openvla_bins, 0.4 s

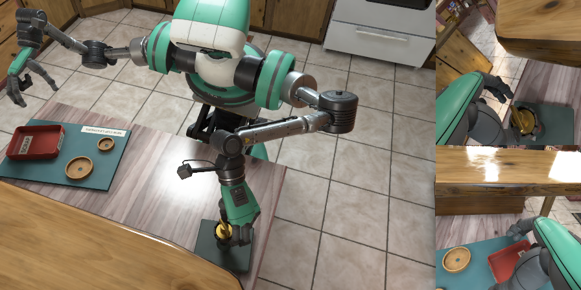R -531 -149 972, 36 83 42, -69 55 -48, 85, tips 15 -3 124, 23 97 125, 6 97 126, -10 40 66, -21 39 59. L 27 199 782, -11 64 76, -44 -72 54, 46, tips 13 -19 124, 24 -79 125, 6 -80 125, -10 -41 66, -21 -39 60. Base. Camera 887, -1 -60 -80

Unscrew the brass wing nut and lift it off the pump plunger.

177 156 109 131 123 120 226 128 128 128 128 128 128 128 128 128 128 128 128 128 128 128 131 154 108 128 128 128 137 129 131 129 128 128 128 128 128 128 128 128 128 128 128 128 128 128 128
